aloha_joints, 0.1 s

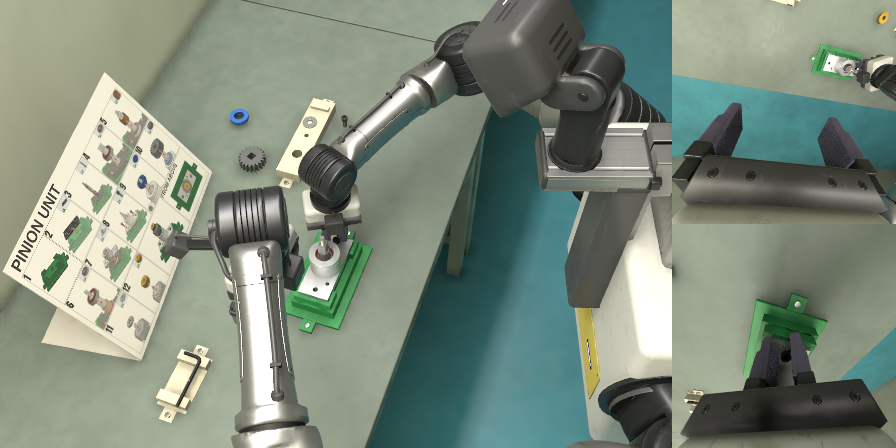R joints 44 55 -62 110 63 -87 -52, 447 -299 69, 0 0 -100, -98 -19 0, 18. L joints 99 19 -78 97 98 -99 -117, 492 6 399, 4 -8 -100, -29 -96 6, 94. Torso joints 452. Base. Camera 320 497 1285, 9 -55 -83, -100 -6 -6
[1.719, 0.324, -1.363, 1.687, 1.716, -1.723, -2.039, 1.00, 0.770, 0.967, -1.086, 1.924, 1.103, -1.527, -0.899, 0.19, 0.452, 0.000, 0.000, 0.000]

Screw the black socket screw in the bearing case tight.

[1.719, 0.325, -1.363, 1.687, 1.716, -1.723, -2.039, 1.00, 0.822, 0.961, -1.144, 1.905, 1.119, -1.506, -1.378, 0.00, 0.452, 0.000, 0.000, 0.000]
